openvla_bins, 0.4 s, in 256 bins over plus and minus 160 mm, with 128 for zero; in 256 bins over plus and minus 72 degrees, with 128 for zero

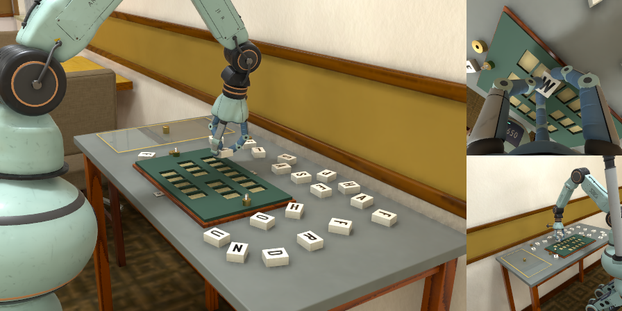R -28 -17 1347, -20 88 44, 63 45 -63, 26, tips 0 -11 140, 25 6 145, -25 6 145. Base. Camera 498, 0 -94 -34

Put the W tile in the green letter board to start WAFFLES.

103 127 154 126 142 133 20 128 128 128 128 128 128 128 128 128 128 128 128
